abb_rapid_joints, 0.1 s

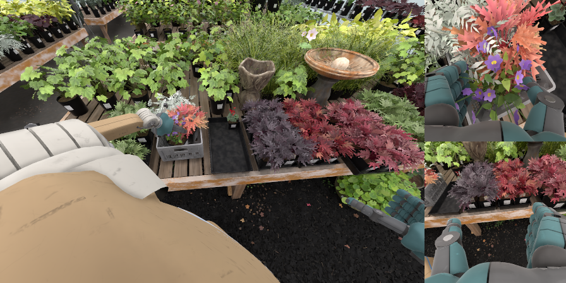R joints 6 40 89 89 -53 37, 581 -321 934, 62 61 -48, 65 -75 -11, 156, tips 0 -96 181, 43 93 184, 14 93 184, -14 93 184, -43 93 184. L joints -21 61 95 -138 39 -58, 403 650 837, 54 23 -81, 38 -92 0, 125, tips 0 77 181, 43 -74 184, 14 -74 184, -14 -74 184, -43 -74 184. Torso joints 589. Camera 76 51 1483, 49 40 -77, 64 -77 0
T_ROB_R: MoveAbsJ [5.5,40.1,88.6,89.3,-53.1,37.4], vmax, fine, tool0;
T_ROB_R: g_MoveTo 156.4;
T_ROB_R: Set_thumb [0.0,-95.8,180.6];
T_ROB_R: Set_index [42.7,92.9,183.7];
T_ROB_R: Set_middle [14.2,92.9,183.7];
T_ROB_R: Set_ring [-14.2,92.9,183.7];
T_ROB_R: Set_little [-42.7,92.9,183.7];
T_ROB_L: MoveAbsJ [-20.9,61.2,94.7,-138.4,39.1,-58.2], vmax, fine, tool0;
T_ROB_L: g_MoveTo 124.6;
T_ROB_L: Set_thumb [0.0,76.9,180.9];
T_ROB_L: Set_index [42.7,-73.5,184.1];
T_ROB_L: Set_middle [14.2,-73.5,184.1];
T_ROB_L: Set_ring [-14.2,-73.5,184.1];
T_ROB_L: Set_little [-42.7,-73.5,184.1];
Set_torso [589.4];

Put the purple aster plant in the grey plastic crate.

T_ROB_L: MoveAbsJ [-25.1,72.5,101.2,-134.7,38.6,-49.0], vmax, fine, tool0;
T_ROB_L: g_MoveTo 125.6;
T_ROB_L: Set_thumb [0.0,77.4,180.9];
T_ROB_L: Set_index [42.7,-74.5,184.1];
T_ROB_L: Set_middle [14.2,-74.5,184.1];
T_ROB_L: Set_ring [-14.2,-74.5,184.1];
T_ROB_L: Set_little [-42.7,-74.5,184.1];
